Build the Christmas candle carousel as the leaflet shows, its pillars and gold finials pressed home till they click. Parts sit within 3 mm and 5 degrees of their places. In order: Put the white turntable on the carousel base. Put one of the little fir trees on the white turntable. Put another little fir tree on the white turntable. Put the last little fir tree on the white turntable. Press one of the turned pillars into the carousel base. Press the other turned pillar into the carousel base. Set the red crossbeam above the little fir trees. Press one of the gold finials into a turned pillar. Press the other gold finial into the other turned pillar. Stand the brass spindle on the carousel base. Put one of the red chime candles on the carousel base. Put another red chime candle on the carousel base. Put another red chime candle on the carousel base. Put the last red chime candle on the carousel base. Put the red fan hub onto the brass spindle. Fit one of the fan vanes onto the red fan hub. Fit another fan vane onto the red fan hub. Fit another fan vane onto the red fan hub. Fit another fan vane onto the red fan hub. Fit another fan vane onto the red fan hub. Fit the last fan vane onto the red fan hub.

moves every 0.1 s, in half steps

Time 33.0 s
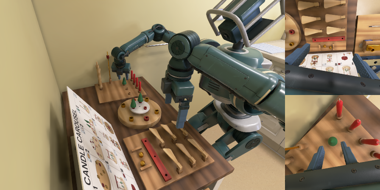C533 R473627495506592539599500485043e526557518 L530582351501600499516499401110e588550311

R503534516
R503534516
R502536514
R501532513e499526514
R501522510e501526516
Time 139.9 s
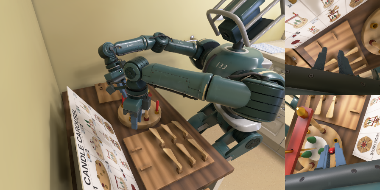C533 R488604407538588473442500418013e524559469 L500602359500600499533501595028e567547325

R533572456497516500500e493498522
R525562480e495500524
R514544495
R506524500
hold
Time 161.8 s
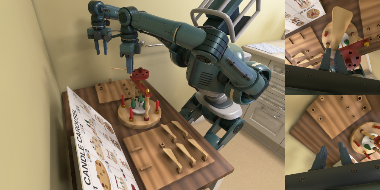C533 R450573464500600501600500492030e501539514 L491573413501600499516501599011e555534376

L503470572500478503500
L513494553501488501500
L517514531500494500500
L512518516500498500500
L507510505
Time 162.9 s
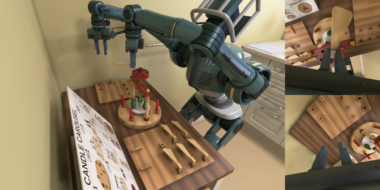C533 R450573464500600501600500492030e501539514 L493575424500600499508501600011e554532383

L501508501
L500508500
L500508500
L500508500
L500506500
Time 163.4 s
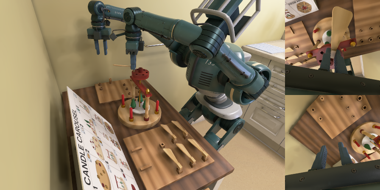C533 R450573464500600501600500492030e501539514 L494577424500600499508501600011e554533382

L500508500
L500508500
L500510500
L500510500
L500510500
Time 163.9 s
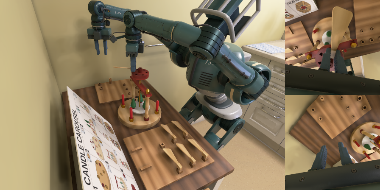C533 R450573464500600501600500492030e501539514 L493579424500600499508501600011e554534381

L500508500
hold
L500502500
hold
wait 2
L500500500500500500510
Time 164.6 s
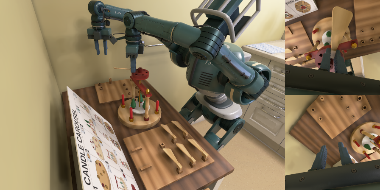C533 R450573464500600501600500492030e501539514 L493580424500600499508501600011e553534381

hold
hold
hold
L500488500
L500470500
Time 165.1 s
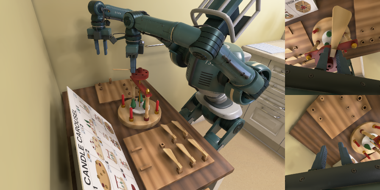C533 R450573464500600501600500492030e501539514 L493579424500600499508501600021e554534381

L507458493500502500500
L521454478500506500500
L538464458500512500504e535474458
L556478439501520499500e545476430
L567492428500526497500
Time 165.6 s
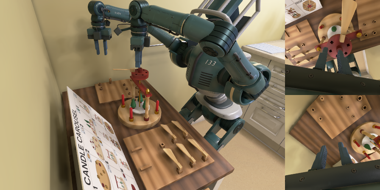C533 R450573464500600500600500492030e501539514 L501570416500600499517501599025e561528373

L571500423500530497500
L571508423500532497500
L571512423499532499500
L571520423497530497500
L568530426499530496500e559522425
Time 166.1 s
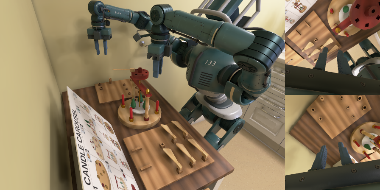C533 R450573464500600500600500492030e501539514 L521572396501600499544501590025e576530349

L562548431499532496500
L556562439499532499500
L548576449499532499500
L541584455497530497500
L533592465497530497500
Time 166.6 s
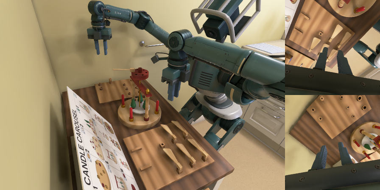C533 R450573464500600501600500492030e501539514 L536590381503600497568500573025e589542332

L524598473499530499500e519546470
L518602478499532499500e511544477
L514600485499532499500e501544480
L509598489499528499500e494544484
L507594493499522499500e491540490
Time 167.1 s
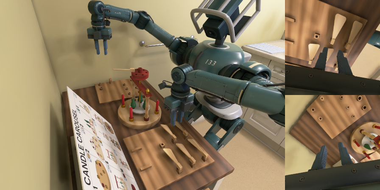C533 R450573464500600501600500492030e501539514 L541617375503600495586500550025e591554325

L504576496500516500500
L501554499
L500534500500502500500
L500514500
hold
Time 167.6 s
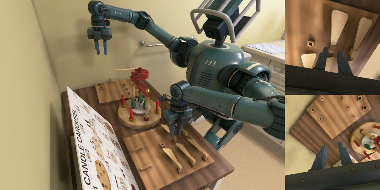C533 R450573464500600501600500492030e501539514 L542631375504600495590499543025e590560324

hold
hold
L499514499499500501500
L500528497
L502532496
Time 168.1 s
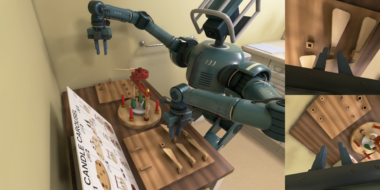C533 R450573464500600501600500492030e501539514 L542634375503600494590500543025e589562324

L500528497
L500516500
hold
hold
L500500500500500500482
hold
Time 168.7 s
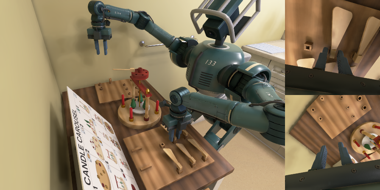C533 R450573464500600501600500492030e501539514 L542637374503600494590500544021e589564324

hold
hold
L500498500
L500482500
L501466501
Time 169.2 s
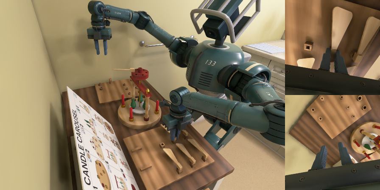C533 R450573464500600501600500492030e501539514 L542636374503600494590500544011e589563324

L512458513500502500500
L520454528500508500500e501470507
L515440546500518500500e486462515
L505428563501528501500e472458525
L492424572503534500500e460456533
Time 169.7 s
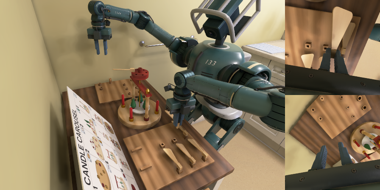C533 R450573464500600501600500492030e501539514 L544621384501600494595501532011e587555327

L479424573503538500500e451454544
L471424572501538499500
L469426571501536499500
L465426572503536500500
L461428570503536500500
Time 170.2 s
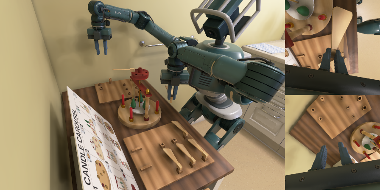C533 R450573464500600501600500492030e501539514 L536600403500600495600500497011e573544340

L458428570503536500500
L455428570503538500500e458472567
L454430568503538500500e462472572
L451432568503536500500
L444436564501536499500
